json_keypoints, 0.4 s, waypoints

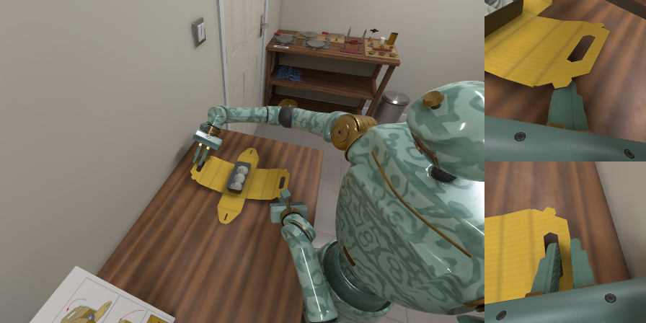R 564 -478 55, 57 54 -61, 81 -50 31, 15. L 295 -234 36, -17 -85 -50, -98 19 0, 0. Base. Camera 539 160 712, -17 -66 -73, -97 25 -1
{"right": {"points": [495.1, -543.2, 129.0, 550.0, -469.7, 49.8, 577.9, -486.9, 60.7]}, "left": {"points": [315.0, -132.1, 96.2, 285.1, -232.1, 36.3, 304.7, -236.0, 36.4]}, "base": [0.0, 0.0, 0.000]}

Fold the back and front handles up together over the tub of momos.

{"right": {"points": [477.4, -532.8, 144.2, 543.2, -465.8, 67.7, 567.7, -481.2, 82.3]}, "left": {"points": [315.4, -132.8, 98.4, 285.6, -232.9, 38.4, 305.3, -236.8, 38.5]}, "base": [-0.1, 0.1, 0.000]}
